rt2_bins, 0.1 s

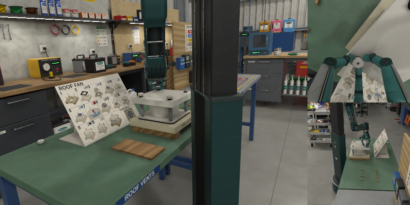R 16 -452 991, 1 0 -100, 51 86 0, 28, tips 0 -22 153, 18 11 153, -20 12 153. Base. Camera 190 777 1233, -11 -96 -26, -99 13 -6

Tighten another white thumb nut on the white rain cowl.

0 128 128 128 129 127 92 239 128 136 124 118 123 122 138 122 121 128 128 128
